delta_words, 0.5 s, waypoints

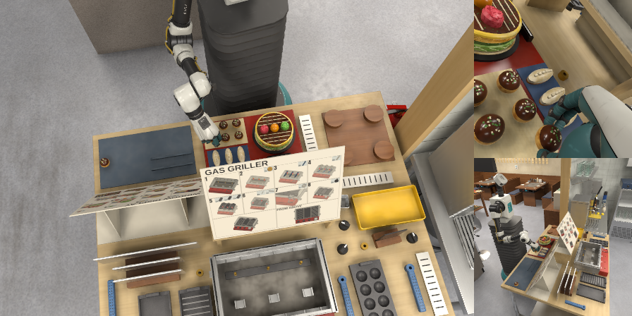R -128 1478 675, 0 100 1, 63 1 -77, 28, tips 15 25 124, 24 68 125, 6 68 125, -10 43 56, -22 42 51. Base. Camera 1538, -2 93 37, 100 2 0

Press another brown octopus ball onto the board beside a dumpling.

R down 11 away 1 tipaway 0 close 15t502518496i499491497m500491497r500500500l500500500 B500500500
